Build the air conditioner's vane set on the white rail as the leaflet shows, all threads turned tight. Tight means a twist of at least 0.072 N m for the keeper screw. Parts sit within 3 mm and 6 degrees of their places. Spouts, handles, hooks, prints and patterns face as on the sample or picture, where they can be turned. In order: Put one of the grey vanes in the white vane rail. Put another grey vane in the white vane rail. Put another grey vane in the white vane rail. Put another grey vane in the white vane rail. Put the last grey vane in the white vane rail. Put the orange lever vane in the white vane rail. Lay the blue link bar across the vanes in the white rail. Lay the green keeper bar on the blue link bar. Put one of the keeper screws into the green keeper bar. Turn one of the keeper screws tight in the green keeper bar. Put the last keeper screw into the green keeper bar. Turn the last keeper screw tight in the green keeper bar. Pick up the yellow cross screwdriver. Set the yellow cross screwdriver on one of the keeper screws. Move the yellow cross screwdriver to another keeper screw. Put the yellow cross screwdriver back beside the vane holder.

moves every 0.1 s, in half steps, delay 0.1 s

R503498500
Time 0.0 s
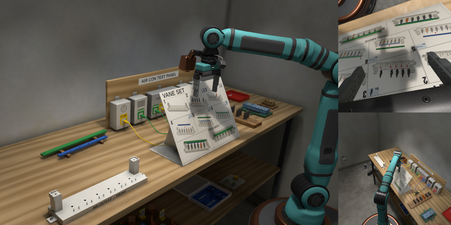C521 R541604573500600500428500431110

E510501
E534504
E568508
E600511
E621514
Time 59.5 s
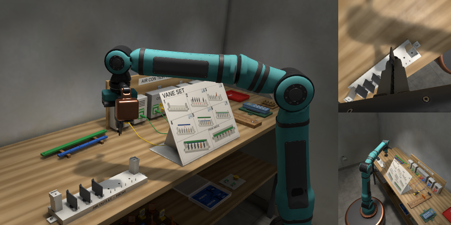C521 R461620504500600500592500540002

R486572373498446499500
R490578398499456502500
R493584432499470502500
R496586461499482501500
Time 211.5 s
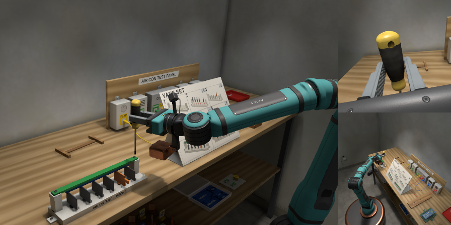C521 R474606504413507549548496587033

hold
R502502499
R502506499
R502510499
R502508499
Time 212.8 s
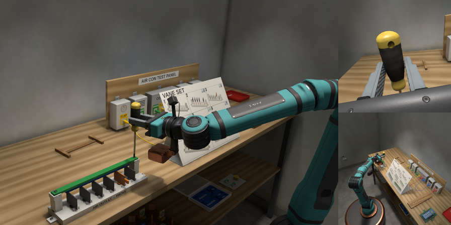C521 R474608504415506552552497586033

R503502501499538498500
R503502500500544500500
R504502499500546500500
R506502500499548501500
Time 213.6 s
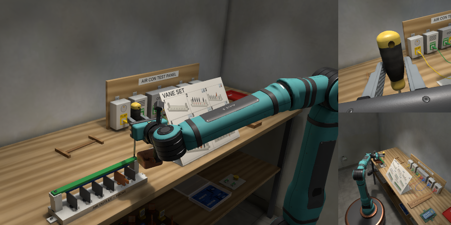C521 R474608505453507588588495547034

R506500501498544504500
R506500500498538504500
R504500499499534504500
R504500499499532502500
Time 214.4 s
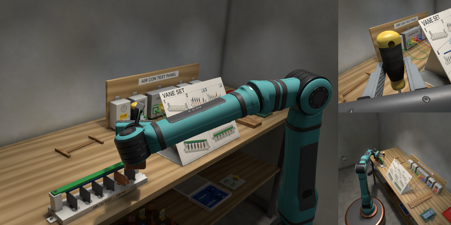C521 R475608505495507600600495505034

hold
hold
hold
R502496500500496502500
R500490500500492502500
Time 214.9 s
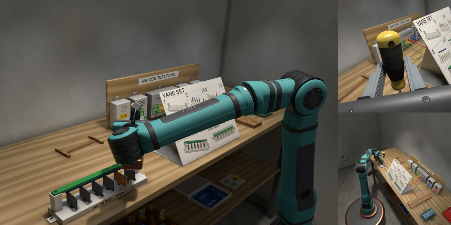C521 R476608505501507600600496499033

R502480500500490502500
R502474500500490502500
R504478500
hold
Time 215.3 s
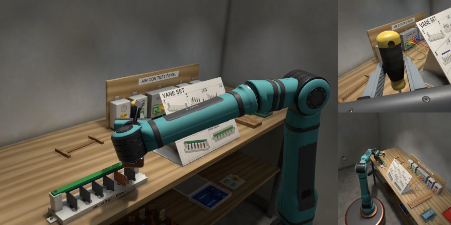C521 R475606505496507600600496504033

hold
hold
R502482500
R502464504498500502500
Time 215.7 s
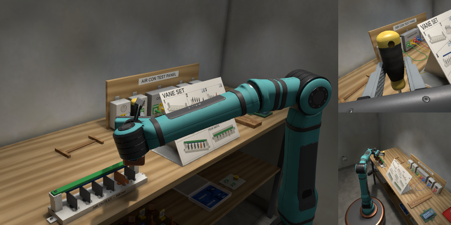C521 R475605505495507600600496505033

R501444524494500508500
R499436550489502513500
R493438586485502523500
R490448614478504531500
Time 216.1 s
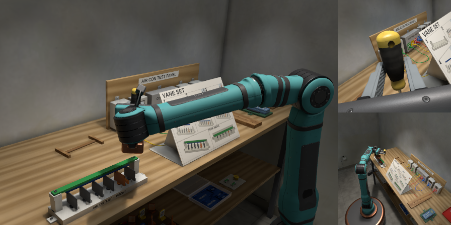C521 R475596510495511599600502505033

R490456630474506537500
R495462634473508539500
R506470634471510542500
R517478634468512544500
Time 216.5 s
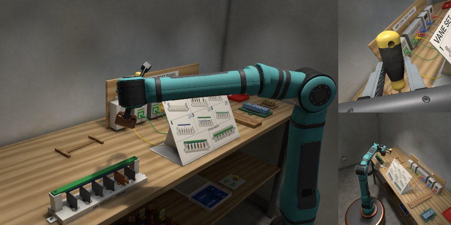C521 R473589533495526597597524498033

R531484635466514545500
R542492633465516547500
R552498631465520547500
R559504626463524545500
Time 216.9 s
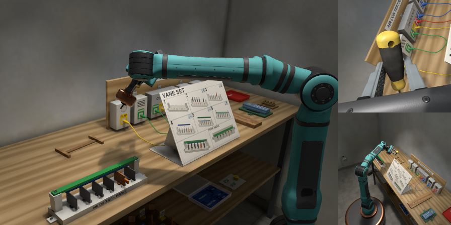C521 R478586558494544590586548482033

R562508624464526544500
R566510623464528542500
R570512619464530541500
R572514618462534539500
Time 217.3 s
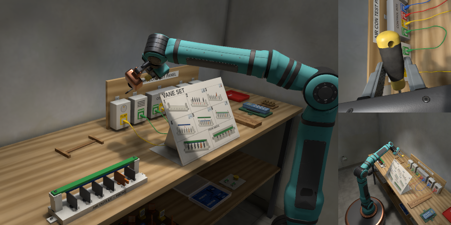C521 R488588581494562578565562456033

R575516616463536538500
R578516614464538535500
R580518612464538533500
R580518610463540529500
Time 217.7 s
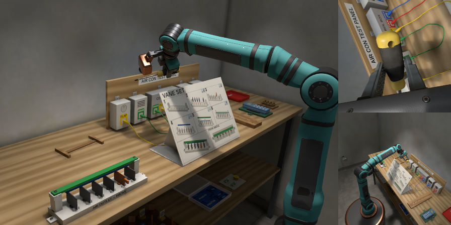C521 R502592602494577563538560430033

R582520609465542528500
R584522607464544526500
R588524602464544523500
R590526600465544520500
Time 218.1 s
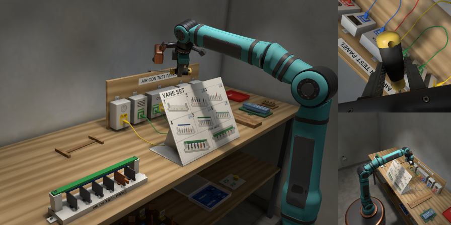C521 R516596621493589545507546411033

R595528595465544517500
R597532591467546514500
R602536584467546512500
R606542576467544509500
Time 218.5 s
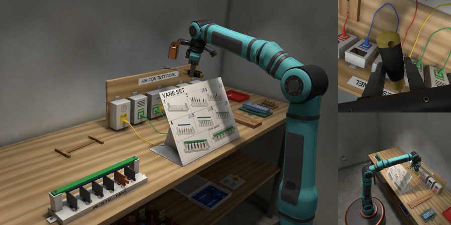C521 R533602639493596526477524406033

R612548564469542507500
R615554554472540504500
R614564542475538502500
R610574533476534501500
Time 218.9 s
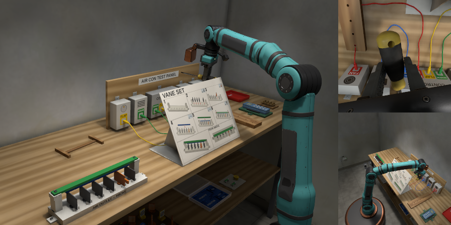C521 R553611651493599509452504413033

R595584523478530499500
R578590516482524498500
R552598506486518498500
R533602499492512499500
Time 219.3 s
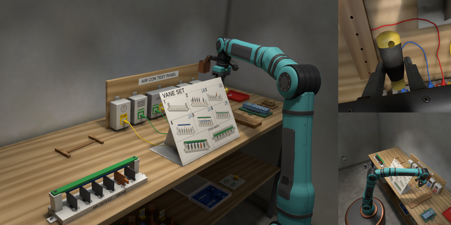C521 R570627656494600496436493423033

R514604491
R498602486500504500500
R490602482
R488598484500500500500
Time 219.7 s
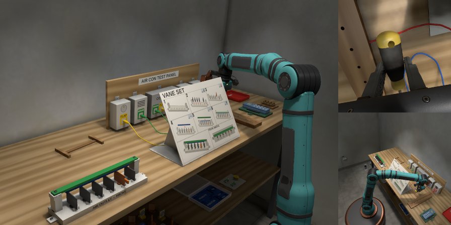C521 R572647654494600494433491426033

R491580487
R493558490
R496536493
R499524496
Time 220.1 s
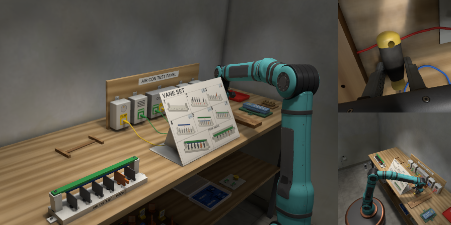C521 R570661653494600493433491426033

hold
hold
hold
hold
hold
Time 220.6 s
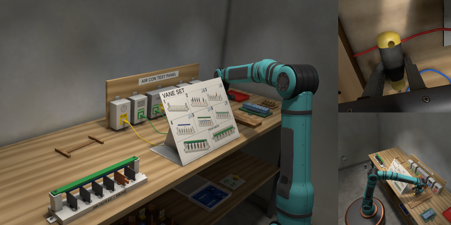C521 R570664652494600494433491426033

R497498497
R496498496
hold
hold
hold
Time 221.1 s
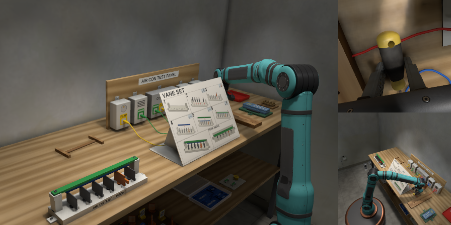C521 R570664652494600494433491426033

R500496497500500500515
hold
hold
hold
hold
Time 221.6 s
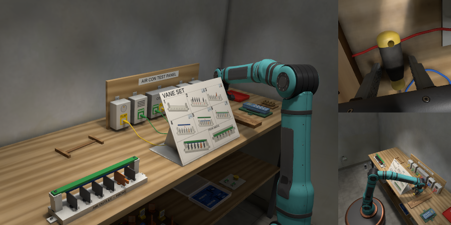C521 R570664652494600493433491426048

R500488497
R500474497
R500454497
R500440497
R500428497
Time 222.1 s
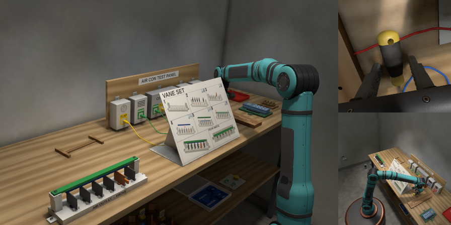C521 R570660652494600493433491426048

R500418497500500500540
R500408497500500500540
R499400499500500500540
R499400499500500500533
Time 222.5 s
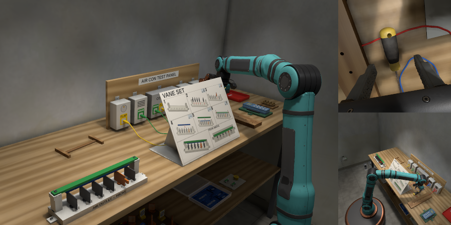C521 R570646652494600493433491426077

R500406497
R500426497
R500446497
R500470497
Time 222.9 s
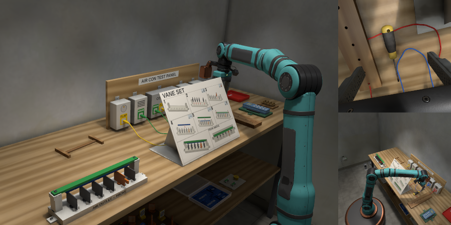C521 R570630652494600494433491426110

hold
hold
hold
hold
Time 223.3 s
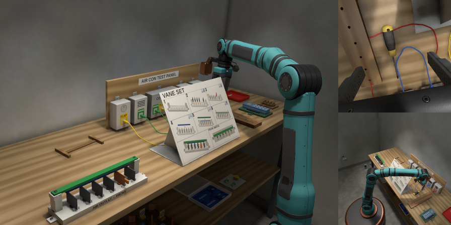C521 R570626652494600493433491426110

hold
hold
hold
hold
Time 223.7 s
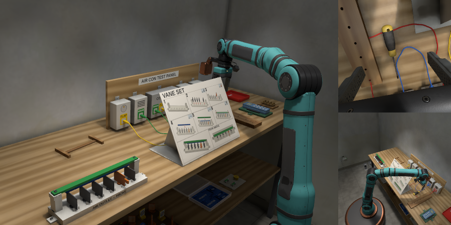C521 R570626652494600493433491426110

hold
hold
hold
hold
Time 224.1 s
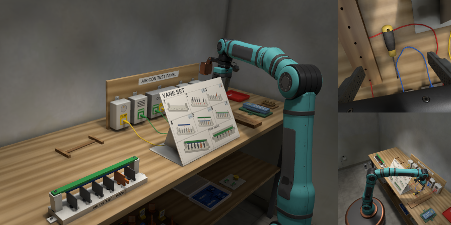C521 R570626652494600493433491426110

done
